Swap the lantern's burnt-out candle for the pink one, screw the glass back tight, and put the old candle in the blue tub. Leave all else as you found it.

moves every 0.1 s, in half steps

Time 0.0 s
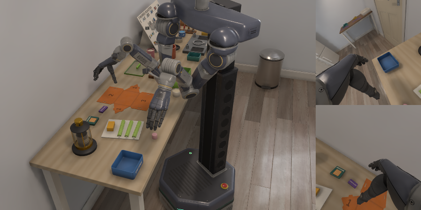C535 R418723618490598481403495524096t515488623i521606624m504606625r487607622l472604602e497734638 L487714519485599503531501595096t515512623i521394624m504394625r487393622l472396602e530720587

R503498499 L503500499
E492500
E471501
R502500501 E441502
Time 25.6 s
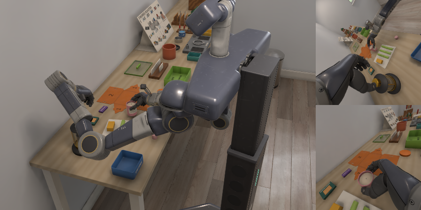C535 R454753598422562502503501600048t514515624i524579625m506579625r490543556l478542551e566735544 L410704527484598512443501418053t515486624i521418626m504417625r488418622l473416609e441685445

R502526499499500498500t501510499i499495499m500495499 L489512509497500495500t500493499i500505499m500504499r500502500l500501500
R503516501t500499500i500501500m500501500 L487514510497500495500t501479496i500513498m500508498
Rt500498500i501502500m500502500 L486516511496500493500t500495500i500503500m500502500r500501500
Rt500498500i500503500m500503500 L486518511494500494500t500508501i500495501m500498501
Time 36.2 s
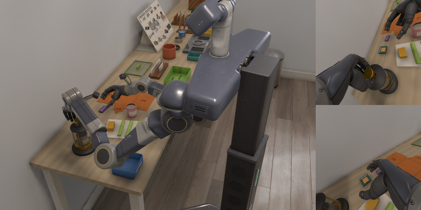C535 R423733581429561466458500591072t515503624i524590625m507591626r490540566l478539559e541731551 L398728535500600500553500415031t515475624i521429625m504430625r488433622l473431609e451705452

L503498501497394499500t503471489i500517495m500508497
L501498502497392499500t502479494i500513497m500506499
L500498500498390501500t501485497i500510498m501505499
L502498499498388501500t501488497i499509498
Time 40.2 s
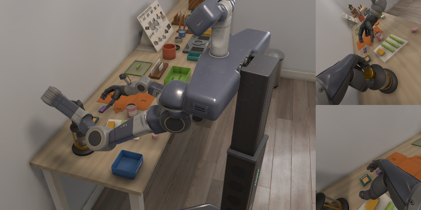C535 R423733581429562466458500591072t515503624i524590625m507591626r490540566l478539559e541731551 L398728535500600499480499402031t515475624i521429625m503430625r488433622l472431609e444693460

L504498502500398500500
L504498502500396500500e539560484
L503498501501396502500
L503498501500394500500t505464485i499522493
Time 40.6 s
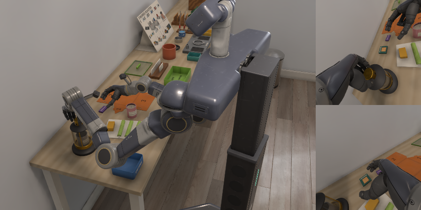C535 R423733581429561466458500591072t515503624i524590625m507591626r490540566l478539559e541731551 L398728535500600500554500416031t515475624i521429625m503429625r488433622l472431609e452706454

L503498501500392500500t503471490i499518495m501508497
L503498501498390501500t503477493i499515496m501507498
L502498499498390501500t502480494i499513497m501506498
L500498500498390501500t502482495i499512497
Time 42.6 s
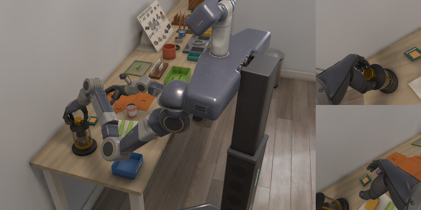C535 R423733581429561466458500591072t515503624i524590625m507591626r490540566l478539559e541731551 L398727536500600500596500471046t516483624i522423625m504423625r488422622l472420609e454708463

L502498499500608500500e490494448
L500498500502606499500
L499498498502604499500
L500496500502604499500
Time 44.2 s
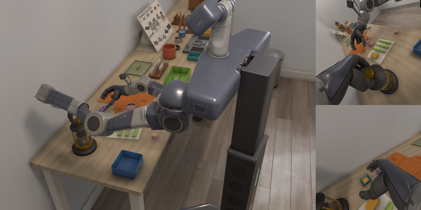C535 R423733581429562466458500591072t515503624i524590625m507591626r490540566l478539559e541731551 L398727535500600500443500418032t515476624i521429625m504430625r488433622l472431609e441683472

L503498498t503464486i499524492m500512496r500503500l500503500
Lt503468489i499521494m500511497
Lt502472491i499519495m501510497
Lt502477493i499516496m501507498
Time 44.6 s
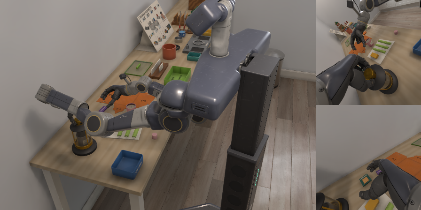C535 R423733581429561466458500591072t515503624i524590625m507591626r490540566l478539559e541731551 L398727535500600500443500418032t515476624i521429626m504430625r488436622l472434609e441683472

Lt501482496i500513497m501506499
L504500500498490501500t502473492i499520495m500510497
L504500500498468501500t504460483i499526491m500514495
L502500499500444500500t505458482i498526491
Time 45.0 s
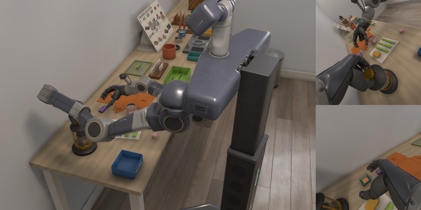C535 R423733581429561466458500591072t515503624i524590625m507591626r490540566l478539559e541731551 L398727535500600499457499410031t514476624i522430626m503430625r488436622l472434609e442687468

L502500499500424500500t506457481i498528490m501515495r500502500l501502500e520564435
L502498499500410500500
L502498499500404500500t506459482i499527491
L502498499500402500500t505462484i499526491m501514495
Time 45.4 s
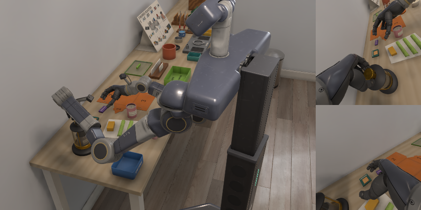C535 R423733581429561466458500591072t515503624i524590625m507591626r490540566l478539559e541731551 L398727535500600499523499403031t515476624i520429626m503430625r488437622l473436609e448700456

L502498499500402500500t504464486i500525492
L502498499498402501500t504466488i500524493m501513496
L502498499498400501500t503468489i499523493
L502498499500400500500t503469489i498522493m501512496
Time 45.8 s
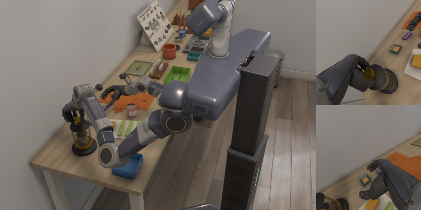C535 R423733581429561466458500591072t515503624i524590625m507591626r490540566l478539559e541731551 L398727536500600500577500436031t515476624i522429626m503430625r488438622l473436609e453707456

L501498497500402500500t503471490
L501498497498402501500t503471491i499521494e496482563
L501498497498400501500
L502498496498400501500t502470490
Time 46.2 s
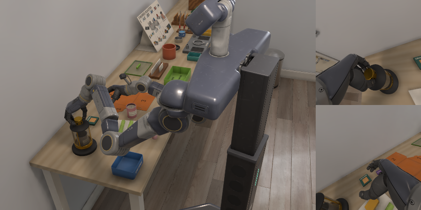C535 R423733581429561466458500591072t515503624i524590625m507591626r490540566l478539559e541731551 L398727536500600500599500515032t516477624i522430626m504431625r488438622l473436609e453705469

L502498496500402500500
L502496496500408500500e500452582
L502496496500424500500t503467488i498522493
L503494498500448500500
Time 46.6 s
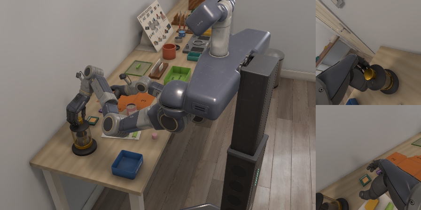C535 R423733581429561466458501591072t515503624i524590625m507591626r490540566l478539559e541731551 L398726535500600500571500570031t515476624i521430626m504431625r488438622l473436609e453696486

L503492498500476500500
L502488499
hold
hold
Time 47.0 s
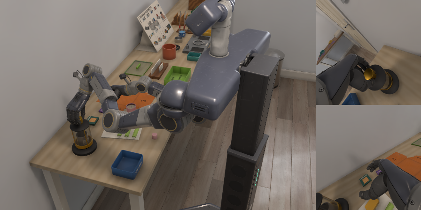C535 R423733581429561466458500591072t515503624i524590625m507591626r490540566l478539559e541731551 L398725535500600500567500574031t515476624i520429626m503431625r488438622l473436609e453694489

hold
L502482499
R501500497 L502466499
R496500486502496499500 L500446500
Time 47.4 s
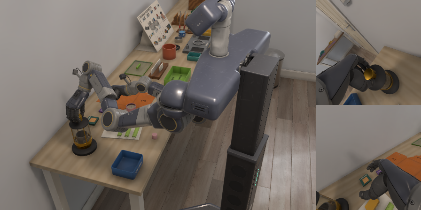C535 R423733580429562466457500590072t515503624i524590625m507591626r490540566l478539559e541731551 L398721535500600500567500574031t515476624i520429626m503431625r488438622l473436609e453692489

R489500474502494496500 L500436500t503468489
R487502466504492495500 L498438501e517486532
R485504463504492495500 L498450497500498500500e538502552
R486506464504492495500 L500458493498496501500e541502553
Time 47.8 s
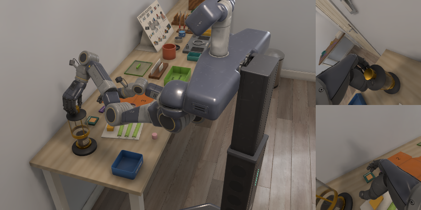C535 R419734573433565464452500588072t515503624i524590625m507591626r490540566l478539559e539730550 L397709535501600500566499575032t515476624i520430626m503431625r488438622l473436609e455690496

R484504461504492495500 L498460489498494501500e530490543
R472506437505486492500 L489464474498484501500e519480533
R460508417507482489500 L481472456498476501500e510476524
R457510412509480488500 L475484445500470500500e500476512
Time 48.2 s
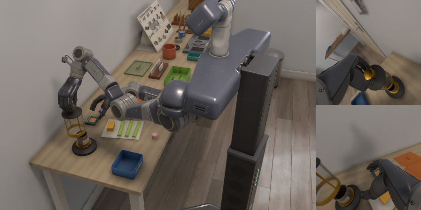C535 R412736559442571460443499582072t515503624i524590625m507591626r490540566l478539559e533728549 L394703529501600500556500583032t515476624i520430626m503431625r488438622l473436609e460687503

R461510414509482488500 L472494440500466500500e493474504
R469508428508484490500 L472496437498466501500e487474498
R475504443505488492500 L474496441499468503500e483474494
R484504461504492495500 L476494444499468503500e481470491
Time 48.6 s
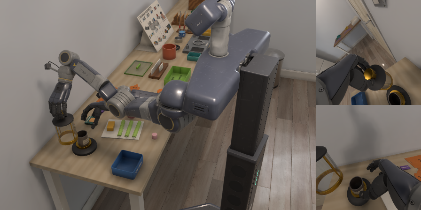C535 R406739544452577458434500575072t515503624i524590625m507591626r490540566l478539559e525723548 L387703516500600500533500594032t515476624i520430626m503431625r488438622l473436609e458682503

R491500473503494498500 L479494449498470501500e478466487
R497500488 L484496458500476500500e478470487
L487496466500480500500
L492496475500486500500
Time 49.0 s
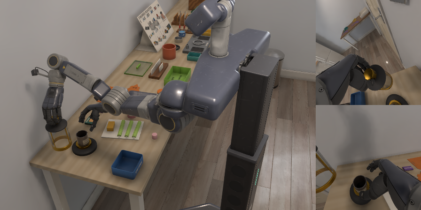C535 R404739541453578458433499574072t515503624i524590625m507591626r490540566l478539559e523722547 L383703508500600500517500599032t515476624i520430626m503431625r488438622l473436609e454677500

L497494483498492501500
hold
L503496498500498500500
hold
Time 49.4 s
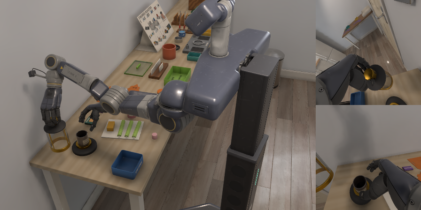C535 R405739542453578458433499574072t515503624i524590625m507591626r490540566l478539559e523722547 L382702506500600499513500599032t515476624i520430626m503431625r488438622l473436609e452675499

hold
Lt502469489i500521494
hold
hold
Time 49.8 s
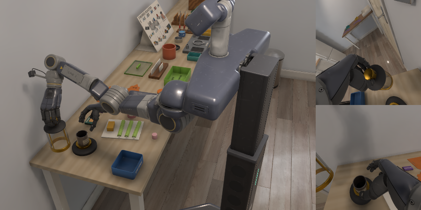C535 R404739542453578458433499574072t515503624i524590625m507591626r490540566l478539559e523722547 L382702506500600500513500599031t514476624i522430626m504430625r488438622l473436609e452675499

hold
R498508497 L507496500
R492520491
R487532487 L504496500t504470490
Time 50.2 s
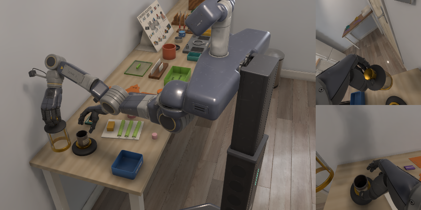C535 R403742540453578458433499574072t515503624i524590625m507591626r490540566l478539559e522722547 L382702506500600500513500599031t514476624i522430626m504430625r488438622l473436609e452675499

R485538483499500498500
R485534483
R486526485t500505500i500496500m500496500
R490518487t500513500i500488500m500488500
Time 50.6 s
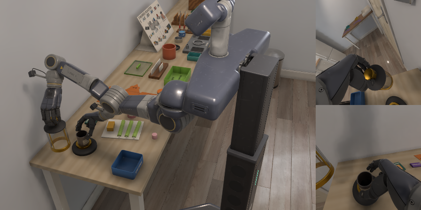C535 R399750537454578457432501574066t515506624i524587625m507588626r490540566l478539559e520720545 L382702506500600500513500599031t515477624i522430626m504431625r488438622l473436609e452675499

R495512491t500512500i500488500m500488500
Rt500511500i500488500m500488500
R503500501t500506500i500497500m500497499
R503500501t502524496i499490499m499490497r500500497l501500498
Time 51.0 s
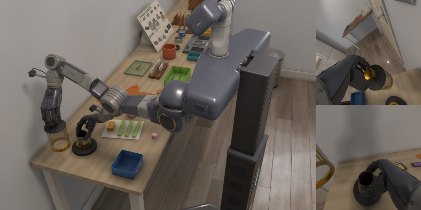C535 R398751536454578457433500574051t515513625i524579626m507579626r490540566l478539559e519719545 L382702506500600500513500599031t515477624i522430626m504431625r488438622l473436609e452675499

Rt503540488i498482496m499483494
Rt504544485i498479495m499480493r500500497l501500497
R503500501t504545484i497475494m500477493r500500497
Rr500500497l500500498
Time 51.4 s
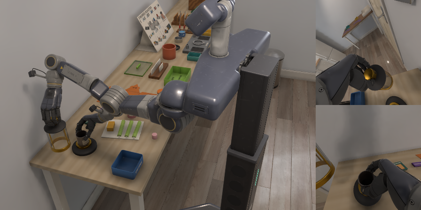C535 R398751536454578458432500574048t516516624i524579625m506578625r490540562l479540556e519719545 L382702506500600500513500599031t515477624i522430626m504431625r488438622l473436609e452675499

Rr500500497l500500498
Rt503543485i498476495r500500497l500500498
Rt502540487i498478495m499480494l500501498
R503498501t502537489i498480496m499482495r500501498l500501498
R503486501t501535490i498481496m499483495r500501498l500501498
R503472501t501533491i498482497m500483496l500501498
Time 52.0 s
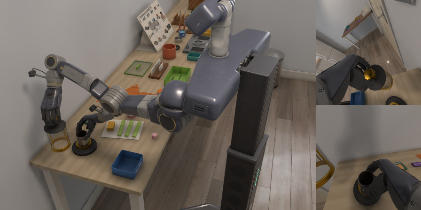C535 R399750536454578458433501574048t515515625i524579625m506579625r490541558l478541552e519719545 L382703506500600500513500599031t515477624i522430626m504431625r488438622l473436609e452675499

R507454496499498503500r499501499
R517444490501496502500m500484496l500501499
R539448479500490500500t503532492r500501499
R558458465500484500500
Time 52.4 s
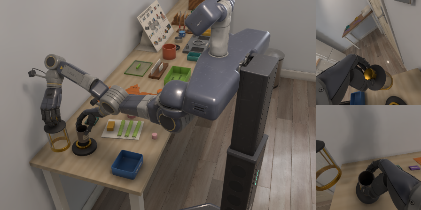C535 R402740534455578456430500571048t514515624i524579626m506579625r490542556l478542551e521721545 L382702506500600500513500599031t515477624i522430626m504431625r488438622l473436609e452675499

R576478455500480500500t503534490i498481496m500482495r500502499
R585492447500478500500
R588500445500476500500t503536490i498480496
R588502445498476501500t504538488m499480494
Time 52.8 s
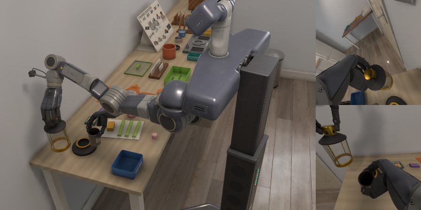C535 R420737523463578450420500560048t514515624i524578625m507579625r490543556l478542551e533728545 L382702506501600500513500599031t515477624i522430626m504431625r488438622l473436609e452675499

R588502445498476501500t504539488i498479496
R588502445500476500500
R585500447500476500500
R580500450499478498500
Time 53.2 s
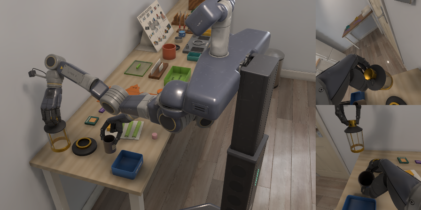C535 R439738511471578444411500545048t514515624i524578626m506578625r490543556l478542551e547733545 L382702506501600500513500599031t515477624i522430626m504431625r488438622l473436609e452675499

R572502457499482498500t504538489i498480496m500481495
R564502462500484500500
R552504469500486500500t504537489m500482495 Lt505470490
R540506474500488500500
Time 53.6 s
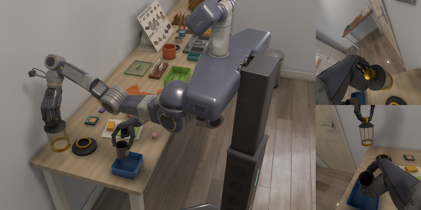C535 R452739503479578441406500534048t515515624i524578626m506578626r490543556l478542551e556734545 L382702506501600500513500599031t515477624i522430626m504431625r488438622l473436609e452675499

R528510484500492500500t503536490i498481496
R517512493
R508506498
hold
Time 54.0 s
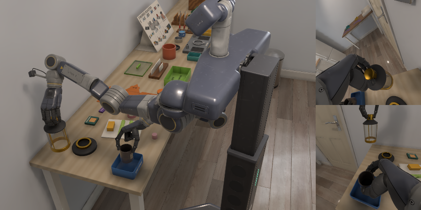C535 R456741500481578440405500530048t515515624i524578625m506578626r490543556l478542551e560734546 L382702506500600500513500599031t517477624i522430626m504431625r488438622l473436609e452675499

hold
R502512499 Lt502470490
R502526499
R502540499
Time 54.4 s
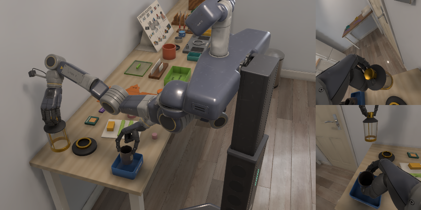C535 R456744500481578440405500530048t515515624i524578625m506578626r490543556l478542551e561735546 L382702506500600500513500599031t517477624i522430626m504431625r488438622l473436609e452675499

R502544499
R502540499
R503534501t502528494i498486498m500487497
R503526501t501510499i499495499m500495499
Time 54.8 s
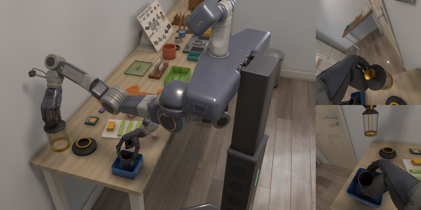C535 R456753500481578440405500530048t515515624i524578625m506578626r490543556l478542551e564735546 L382702506500600500513500599031t517477624i522430626m504431625r488438622l473436609e452675499

R502516499t500499500i500501500m500501500
R502506499t500498500i500502500m500502500 Lt501470490
R503502501t500498500i500503500m500503500
Rt500497500i500504500m500504500
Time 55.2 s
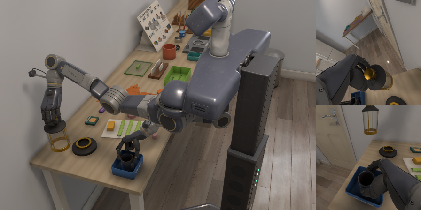C535 R456755500481578440405500530054t515512625i524581625m506581626r490543556l478542551e564735546 L382702506500600500513500599031t516477624i522430626m504431625r488438622l473436609e452675499

Rt500489499i500511500m500511500r500498504l500498503
Rt500491500i500509500m500509500l500499503
R502496499i500504500m500505500r500498506l501498506
R503484498t500499500l501500503
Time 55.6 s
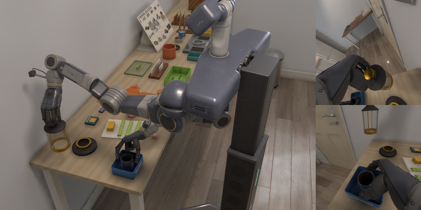C535 R456756500481578440405500530073t515502624i524591626m506591626r490541560l478540555e564735546 L382702506500600500513500599031t516477624i522430626m504431625r488438622l473436609e452675499

R504466500t500501500r500500504l500500503
R503446501r500500502l500500502
R502432508498502501500r500500502
R505438536497512502500r500500502
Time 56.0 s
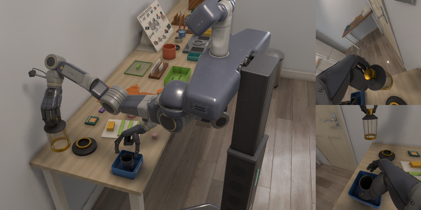C535 R456745500480577440405500531072t515503624i524590626m506591626r490541564l478540558e562735546 L382702506500600500513500599031t516477624i522430626m504431625r488438622l473436609e452675499

R509458567495524503500l500500501
R514482582492532502500
R514500590493536504500
R512508591494536506500l501499501
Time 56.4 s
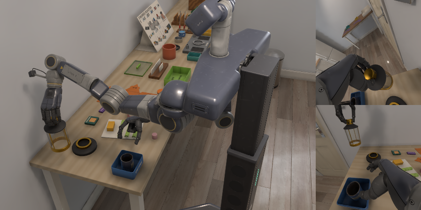C535 R457740518465574442414500551072t515503624i524590626m506591626r490541566l478540559e570734546 L382702506500600500513500599031t516477624i522430626m504431625r488438622l473436609e452675499

R514510590494534506500
R514512590494534506500
R512510591494536506500r500499500
R512510591494536506500
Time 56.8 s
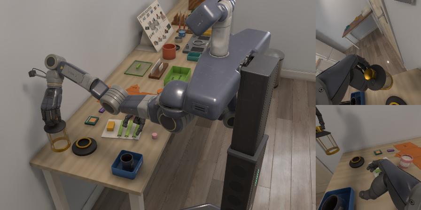C535 R459742538448570451431499572072t515503624i524590626m506591626r490540566l479539560e579733544 L382702506500600500513500599031t516477624i522430626m504431625r488438622l473436609e452675499

R513510588495536508500
R513510588495536508500
R513510588495536508500
R511512589495536508500
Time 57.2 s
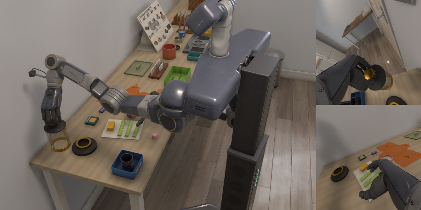C535 R461744558433565464453500588072t515503624i524590626m506591626r490540566l479539560e584732541 L382702506500600500513500599031t516477624i522430626m504431625r488438622l473436609e452675499

R510510587498536508500
R510510587498536508500
R512510586498534508500 L503496498
R511508584498534508500
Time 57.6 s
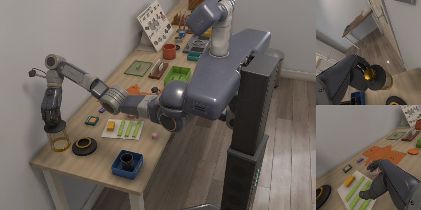C535 R462747578422559482478500597072t515503624i524590626m506591626r490540566l479539560e583732539 L382702506500600500513500599031t516477624i522430626m504431625r488438622l473436609e452675499

R510508580500534507500
R509506567500528507500
R507506554499522505500
R505504539499516503500
